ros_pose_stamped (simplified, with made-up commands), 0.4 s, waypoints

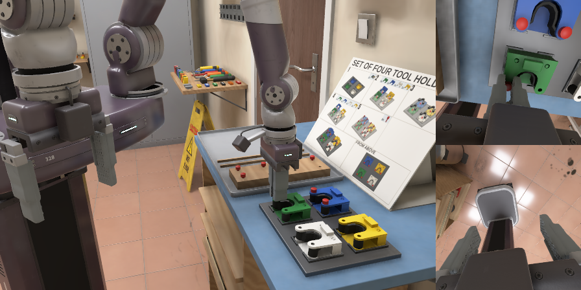R 311 -159 229, 0 0 -100, 0 -100 0, 94. L 382 262 50, 1 0 -100, 76 -65 0, 11. Base. Camera 706 -377 444, -56 74 -37, 81 59 -4
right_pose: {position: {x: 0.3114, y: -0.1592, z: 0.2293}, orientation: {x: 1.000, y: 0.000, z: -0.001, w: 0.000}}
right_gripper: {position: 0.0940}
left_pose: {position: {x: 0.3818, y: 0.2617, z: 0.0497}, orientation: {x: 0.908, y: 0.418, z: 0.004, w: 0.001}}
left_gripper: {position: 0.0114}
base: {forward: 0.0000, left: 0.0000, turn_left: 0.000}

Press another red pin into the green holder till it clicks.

right_pose: {position: {x: 0.3116, y: -0.1591, z: 0.2295}, orientation: {x: 1.000, y: 0.000, z: 0.000, w: 0.001}}
left_pose: {position: {x: 0.3817, y: 0.2621, z: 0.0489}, orientation: {x: 0.908, y: 0.418, z: 0.004, w: 0.000}}
left_gripper: {position: 0.0244}
